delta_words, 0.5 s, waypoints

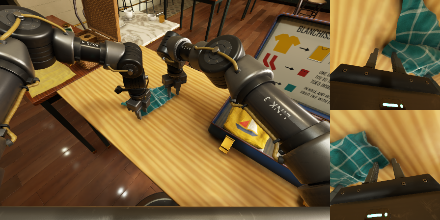R 45 537 530, 0 100 0, 93 0 37, 37. L -107 534 396, 0 100 0, 45 0 89, 37. Base. Head 0 52. Camera 555, 0 79 61, 100 0 0

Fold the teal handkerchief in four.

R down 6 tipaway 0 L down 7 near 1 B500500500
